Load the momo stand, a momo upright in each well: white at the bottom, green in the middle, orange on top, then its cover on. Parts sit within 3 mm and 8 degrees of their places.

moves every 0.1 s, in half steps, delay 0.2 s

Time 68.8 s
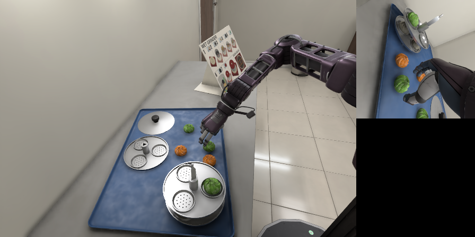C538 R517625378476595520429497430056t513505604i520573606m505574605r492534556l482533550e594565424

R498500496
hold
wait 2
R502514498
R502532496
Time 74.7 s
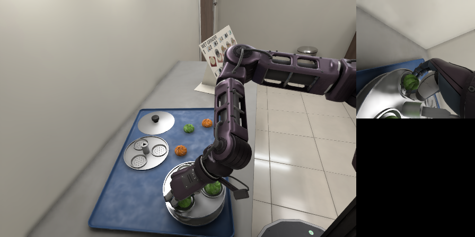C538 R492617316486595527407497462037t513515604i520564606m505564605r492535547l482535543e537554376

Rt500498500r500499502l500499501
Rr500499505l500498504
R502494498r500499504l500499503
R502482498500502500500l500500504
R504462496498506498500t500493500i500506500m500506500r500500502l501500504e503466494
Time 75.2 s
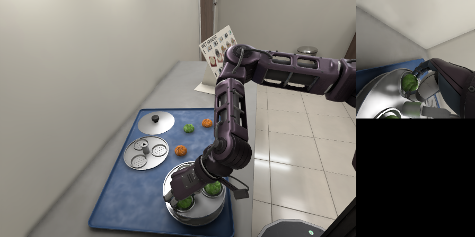C538 R492617316486595527407497462043t512512604i520567606m505567605r492534550l482533545e537554376

R507438493496512498500r499500504e509434489
R517424492492516499500r500500502l500500501e517416486
R526420496492520497500r500500502l500500501e525408486
R529432505492520497500m500501500r500500501e528426497
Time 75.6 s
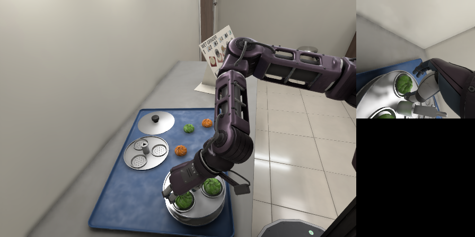C538 R492608316488596526405497468053t512507604i520572606m505572605r492534554l482533549e539542374

R526450522492518497500e528452517
R521468546490520499500e528478541
R513482571488524499500e534490561
R507494590486530497500e543488566
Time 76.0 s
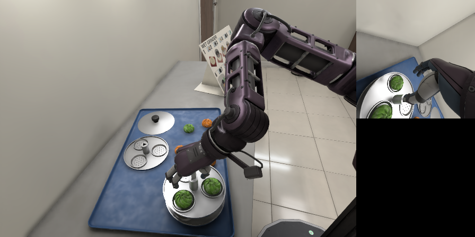C538 R498595318493598521402497481056t512505604i520573606m505573605r492534555l482533550e545531377

R502502600484534498500e547496570
R498506603484536500500e545514574
R496512601484536502500e543526572
R493516599482536504500
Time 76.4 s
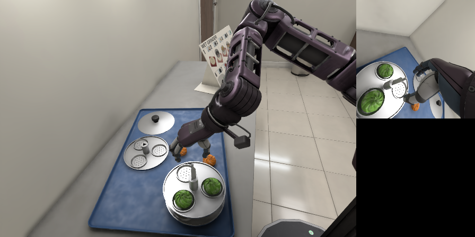C538 R499594334497599512400497500056t512505604i520573606m505573605r492534555l482533550e551530388

R495518597482536504500
R495520597484538506500
R495522595484538506500
R495524597485538508500
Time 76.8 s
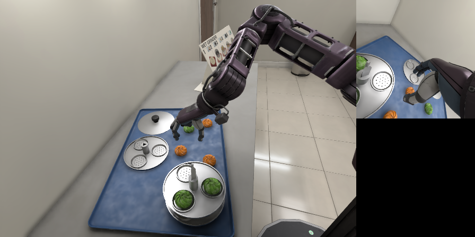C538 R498598355497600500403497526056t512505604i520573606m505573605r492534555l482533550e561537403

R497526599485536510500
R500532600487536509500
R502538600487536509500
R506546600487536511500
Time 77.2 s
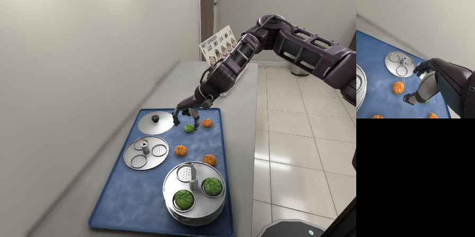C538 R496603375490599490414497551056t512505604i520573606m505573605r492534555l482533550e570545413

R510552600489534513500
R513560589491530511500
R515564569493524509500
R512556541495518507500
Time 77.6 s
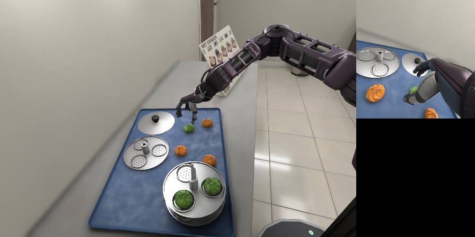C538 R497612396480597484429497571056t512505604i520573606m505573605r492534555l482533550e580555420

R508540519498512504500
R504524504500506504500
R502510498500502502500
hold
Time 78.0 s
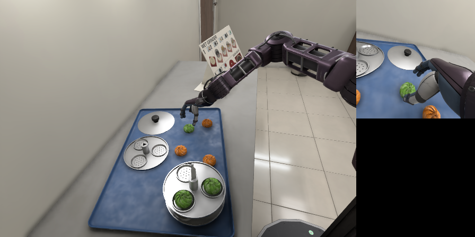C538 R499623407473595483440497580056t512505604i520573606m505573605r492534555l482533550e584560421

hold
hold
R500514498
R500532498e494518499
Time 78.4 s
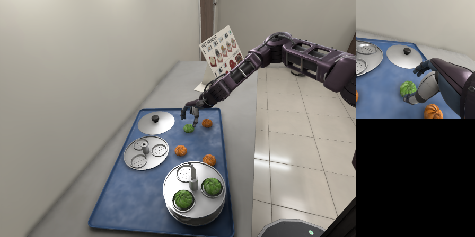C538 R499625407472594483441496581056t512505604i520573606m505573605r492534555l482533550e584561421

R500540498
R500538500t500506500i500495500m500494500
R500524498t500512500i500489500m500488500
R502510498t500512500i500489500m500488500
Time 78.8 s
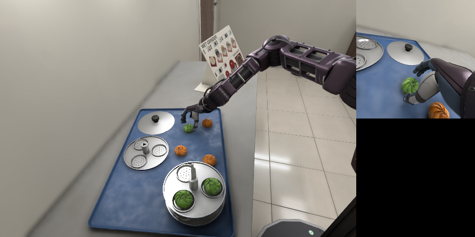C538 R499632407472595483441496580054t512506604i520573606m505573605r492534555l482533550e582564421

Rt500511500i500488500m500488500
Rt500501499i500500499m500499499
Rt501507499i499499499m500498498r500500499l500500499
Rt501510499i499499499m500498498r500500497l500500498
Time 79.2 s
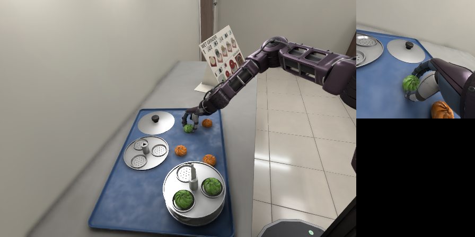C538 R499633407472594484441496580040t512511605i521563606m506564606r492534555l482533550e581565421

Rl501500498
R500496498t500509499i500495500m500494499l501500498
R502490496m500493499r500500498l501500498
R501480486r500500498
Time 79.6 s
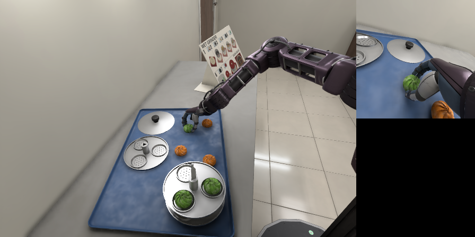C538 R499633407472595484441496580039t513514605i520565605m505565605r492534553l482533548e581565421

R499472470500498500500t500509499r500500498l500500498
R497462450500492500500
R495452430500486500500r500500498l500500498
R496448414500478500500
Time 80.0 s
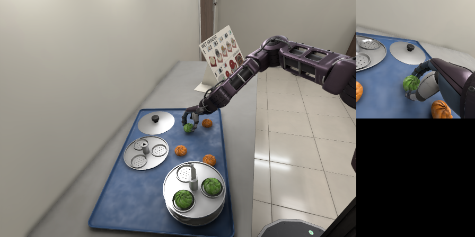C538 R499629403472595483440496580037t512514604i520563606m506564605r492533551l482533546e581564421

R495448404500472500500
R492452400500470500500e468476485
R492458394500468500500r500501499l500501499e462474482
R492466392500468500500e455474474
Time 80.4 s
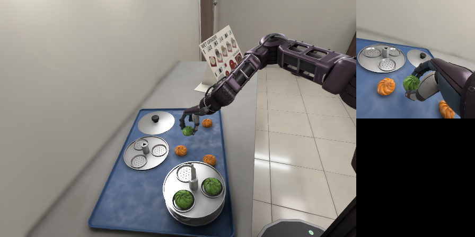C538 R497618383476595478426496567036t512514605i520563606m506563605r492533549l482533544e576559418

R492476392500468500500
R491480390500470500500
R491488390500472500500t501508499r499501499l500501499
R492496396500480500500e441488453
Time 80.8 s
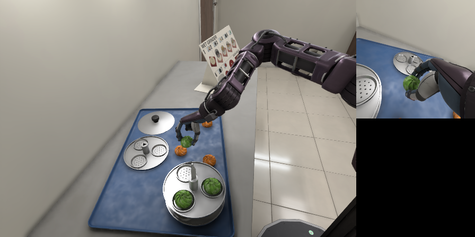C538 R496613363480595474414496551036t512514605i520563606m506563605r492534548l482534543e569556414

R495502408498488500500
R497504430t501510498i499495499m499494499r500501499
R500506454
R500504476
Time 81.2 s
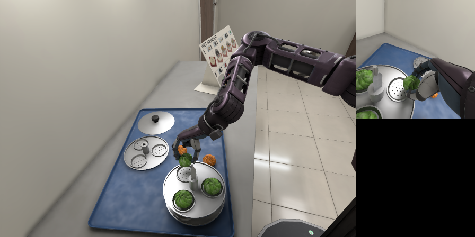C538 R494612342484595472408496540035t513515604i520562605m506563605r491535547l482535543e555554403

hold
hold
R502500498
hold
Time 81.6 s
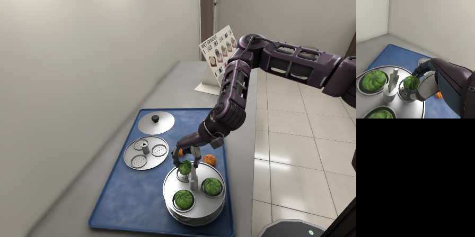C538 R494613339484594471408496540034t513516604i520562605m505563605r492536547l482535543e552555401

hold
R500504498t499509499r500501500
R500512498
R500516498
R502516496t500507499i500497500m500496499
R502510498t501502500i500499500m500499500
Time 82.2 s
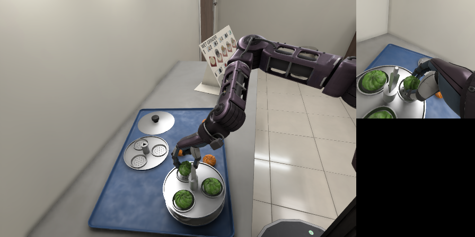C538 R494614339484594471408496540034t512516604i520561605m505562605r492536547l482535543e552555400

R502504498t501499500i500501500m500501500
Rt501497500i500504500m500503500
Rt500496500i500504500m500504500
hold
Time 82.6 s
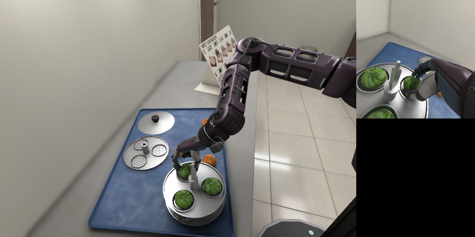C538 R494617339484594471408496540035t512515605i520562605m505563606r492536547l482535543e552557400

Rt500499500i500502500r500499501l500499503
Rr500498505
R502494498i500501500r500499504l501498505
R502484498502498500500i500501500r500499506l500500503
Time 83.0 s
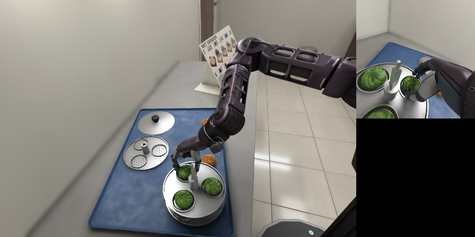C538 R494617339484594471408496540042t512511604i520566605m505567606r492536547l482535543e552557400

R500468500504494498500l500500503
R498454504508486497500r500499504l500500501e513460507
R495446515512478497500r500500502l500500501
R490448525516472496500r500500501l500500501
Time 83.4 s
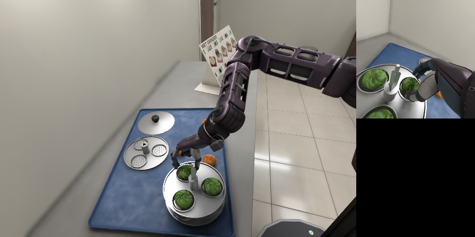C538 R494614339485595472408497538043t512512604i520567605m505567606r492534553l482534548e552555400

R481458532516468494500t500504500i500498500m500497499l501499501
R469474535518466496500t501509499i500496500m500495499r500500498l501499500
R463486536518466498500t500501500i500499500m500499500r500500501l500500501
R461498534518466500500r500500501l500500501
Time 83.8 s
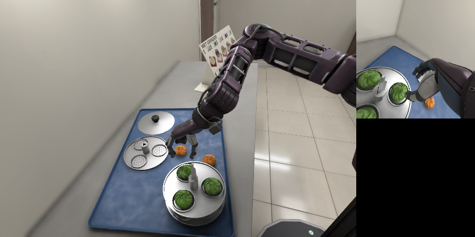C538 R492604344492597479402497520042t513512604i520567605m505567606r492534555l482534549e556547403

R461504534520466500500
R461510532520464502500
R462512528518464502500
R464514528518466504500e489504491
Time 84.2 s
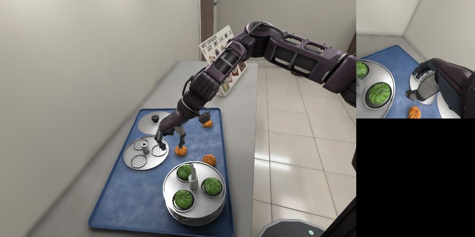C538 R484603352497600490400497496039t513514604i520565605m505565606r492534556l482533550e557546403

R467516529519466506500
R466516527519466506500
R468518527517466506500
R467520529517464508500
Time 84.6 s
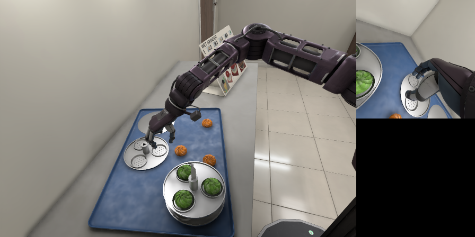C538 R476606359495600502404496471039t513514604i520566605m505565606r492534556l482533550e554548401

R467520531517464510500
R465522532517466512500
R465524532517466512500
R463526534515466513500
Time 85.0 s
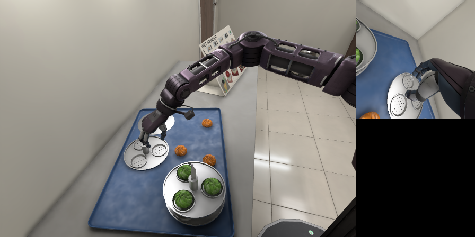C538 R467611366487598513416496446039t513514604i520566605m505565606r492534556l482533550e551555399

R463528536513468511500
R467528533511470511500
R474524527509476509500
R482518518507486507500
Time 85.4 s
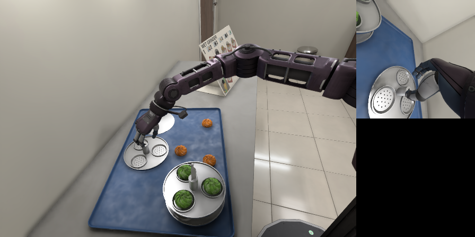C538 R460616373477596518429496430039t513514604i520566605m505565606r492534556l482533550e549562397

R491510509505492506500
hold
hold
hold
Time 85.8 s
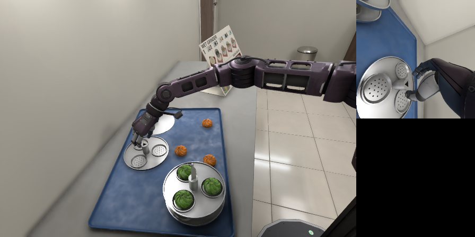C538 R455620377470594519439496421039t513514604i520566605m505565606r492534556l482533550e546569394

R502514498
R502528498t500505500i500495500m500495500
R502538498
R502534498t500505500i500495500m500494500
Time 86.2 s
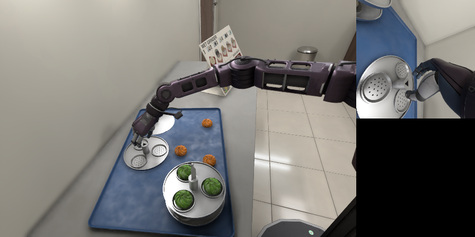C538 R456621377470593519439496421039t513514604i520566605m505565606r492534556l482533550e546569394

R502522498t500504500i500495500m501494500
R502510500t500504500i500495500m501494500
R502502498t500504500i500495500m500494500
R502500498t500504500i500495500m500499500
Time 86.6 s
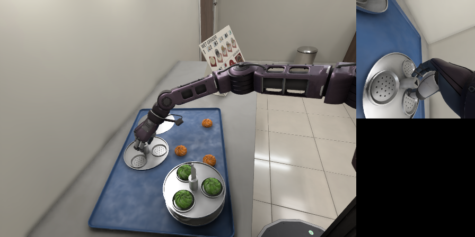C538 R455628377470593519439496421027t513519604i520559605m505558606r492534556l482533550e546574392

Rt500499500i500495500
Rt500501500i500498500m500498499
Rt500506499i500498499m500495499r500500499
Rt501511498i499497499m500494498r500500497l500500498
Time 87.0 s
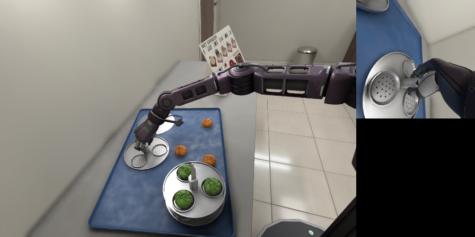C538 R455628377470593519439496421023t512520605i520554606m505556606r492534556l482533550e546574392

Rt501509498m500496499l501500498
R502494498t501510498m500495498
R502484498i500496499r500500498l501500498
R503464494r500500498e501472508
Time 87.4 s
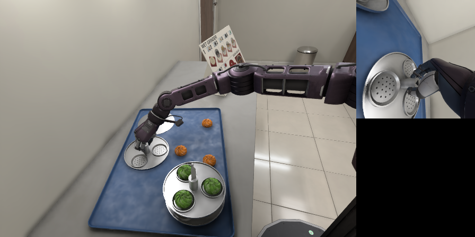C538 R455629377470593519439496421021t513521605i520555606m506555606r492534553l482533548e546574392

R509440489500502500500r500500498l500500498
R518418478500504500500t500510497i499495498r500500498l500500498
R529408463500504500500t501512497m499494498r500500498
R538404452500506500500i499495498r500500498l500500498
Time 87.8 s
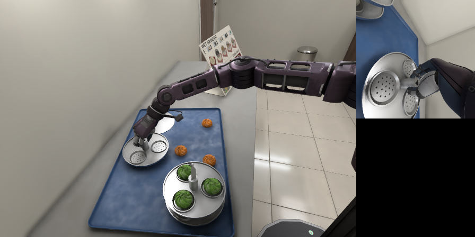C538 R456620376470594519438496422020t513522605i520554606m506555606r492534551l482533546e546569394

R543406444500508500500r500500498e522426518
R546412439500508500500l500501498e519430510
R550416435500508498500r500501499e523432506
R556422430500508498500e520440502
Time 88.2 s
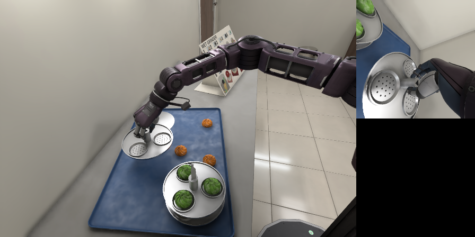C538 R463602367471593521434496425020t513522605i520554605m505554606r492534549l482533544e551555399

R559430428500508500500e520442498
R565442425500508500500t500512497r499501499l500501499e518446494
R573458421500508500500
R576476418500508498500
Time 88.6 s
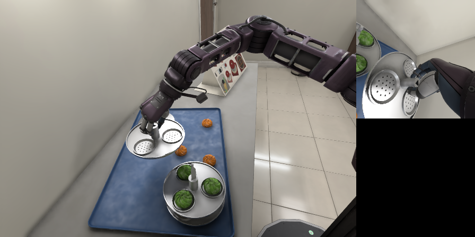C538 R475587353472593523430496428020t513522605i520554605m505554606r492535548l482534543e555542400

R578492416498508498500
R573504421498506500500
R562510430500504500500
R547510447
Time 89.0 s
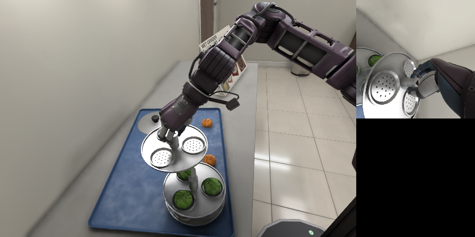C538 R492583335473593524426496432020t513522605i520554605m505554606r491535547l482535542e556533396

R533508465e492488483
R518506480e497492490
hold
hold
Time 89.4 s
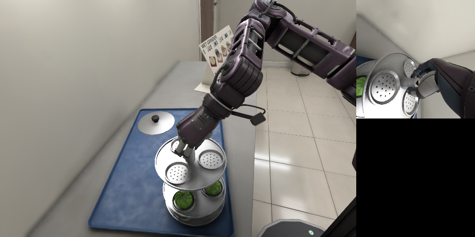C538 R499585327474593525426497433020t513522605i520554605m505554606r491535547l482535542e555531393

R502498498
hold
hold
hold
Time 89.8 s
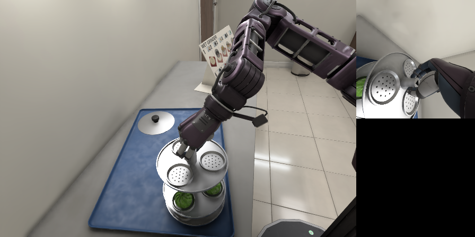C538 R499585327474593524426497433020t513522605i520554605m505554606r491535547l482535542e554530392

R502500498
R502506498502498500500
R502510498
R502510496
